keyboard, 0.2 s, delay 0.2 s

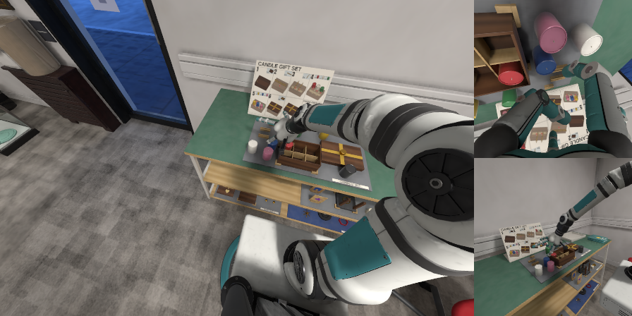R 187 563 505, -16 87 46, -29 -49 82, 158, tips 0 29 106, 35 -12 147, 69 96 129, -69 95 129, -35 -11 146. Base. Camera 697, 0 83 56, 100 0 0

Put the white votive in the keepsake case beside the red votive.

> a33 f14 s1 e4
